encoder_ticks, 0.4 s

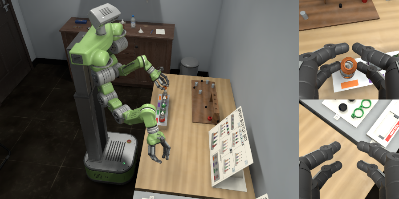R joints 44 8 63 63 39 -124 139, 487 -613 200, 36 -45 -82, -78 -63 1, 25, tips 18 -20 147, 18 20 147, -18 21 147, -18 -21 146. L joints -27 -54 78 106 19 -102 133, 461 60 169, 73 -14 -67, -20 -98 -2, 4, tips 18 12 143, 18 -8 142, -18 -20 146, -18 20 146. Torso joints 666. Base. Camera 503 -1387 1254, -8 76 -65, 99 13 2
2545,2142,2770,2768,2491,632,3624,25,18,-20,147,18,20,147,-18,21,147,-18,-21,146,1736,1436,2940,3259,2266,893,3559,4,18,12,143,18,-8,142,-18,-20,146,-18,20,146,666,0,0,2048

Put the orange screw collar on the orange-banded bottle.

2545,2142,2770,2768,2491,632,3624,25,18,-20,147,18,20,147,-18,21,147,-18,-21,147,1771,1433,2894,3282,2271,968,3522,3,18,12,143,18,-8,142,-18,-8,141,-18,7,141,666,0,0,2048
